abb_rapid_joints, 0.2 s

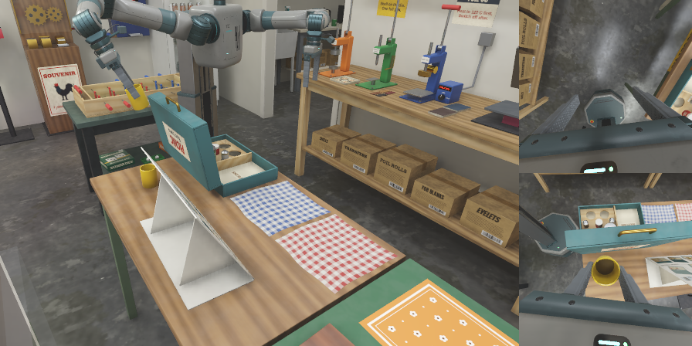R joints 62 129 -78 84 -45 83 -94, 153 -774 1149, 31 31 -90, 72 -70 0, 59. L joints 95 4 -88 83 -86 93 -101, 595 -90 1092, 0 0 -100, 0 -100 0, 128. Torso joints 782. Base. Camera 1106 -1729 1526, -37 79 -48, 90 43 2
T_ROB_R: MoveAbsJ [61.7,129.4,-77.8,83.7,-45.3,82.8,-94.4], vmax, fine, tool0;
T_ROB_R: g_MoveTo 59.0;
T_ROB_L: MoveAbsJ [94.7,4.1,-88.0,83.1,-85.6,92.8,-100.8], vmax, fine, tool0;
T_ROB_L: g_MoveTo 128.0;
Set_torso [781.9];
Set_base [0.0,0.0,0.0];

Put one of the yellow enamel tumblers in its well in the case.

T_ROB_R: MoveAbsJ [59.3,130.3,-70.4,90.3,-43.8,86.1,-92.7], vmax, fine, tool0;
T_ROB_R: g_MoveTo 49.0;
